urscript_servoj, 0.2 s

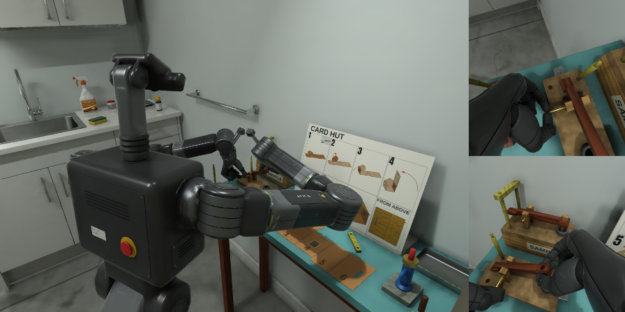R joints 76 39 -69 111 38 -75 104, 575 -85 102, 22 49 -84, 91 -41 0, 7, tips 16 32 124, 15 62 126, 7 45 63, -10 43 56, -22 42 51. L joints 78 18 -70 92 51 -98 147, 563 9 46, 21 -56 -80, -30 -82 49, 0, tips 18 -36 106, 19 -53 108, 7 -44 63, -10 -42 56, -22 -42 51. Torso joints 209. Base. Camera -357 -504 623, 78 47 -41, 50 -87 -5
servoj([1.3341, 0.6780, -1.1968, 1.9347, 0.6607, -1.3176, 1.8084]) # right
rq_move(236) # right
set_thumb([0.016, 0.032, 0.124]) # right
set_index([0.015, 0.062, 0.126]) # right
set_middle([0.007, 0.045, 0.063]) # right
set_ring([-0.010, 0.043, 0.056]) # right
set_little([-0.022, 0.042, 0.051]) # right
servoj([1.3629, 0.3068, -1.2274, 1.6001, 0.8922, -1.7050, 2.5734]) # left
rq_move(255) # left
set_thumb([0.018, -0.036, 0.106]) # left
set_index([0.019, -0.053, 0.108]) # left
set_middle([0.007, -0.044, 0.063]) # left
set_ring([-0.010, -0.042, 0.056]) # left
set_little([-0.022, -0.042, 0.051]) # left
set_torso([0.209])
set_base([0.000, 0.000, 0.0000])

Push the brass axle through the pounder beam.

servoj([1.3362, 0.6759, -1.1958, 1.9344, 0.6621, -1.3207, 1.8081]) # right
rq_move(255) # right
set_thumb([0.016, 0.040, 0.122]) # right
set_index([0.016, 0.052, 0.123]) # right
set_little([-0.021, 0.042, 0.051]) # right
servoj([1.3649, 0.3047, -1.2266, 1.5938, 0.8920, -1.7032, 2.5698]) # left
set_thumb([0.019, -0.040, 0.104]) # left
set_index([0.020, -0.048, 0.105]) # left
set_ring([-0.011, -0.042, 0.056]) # left
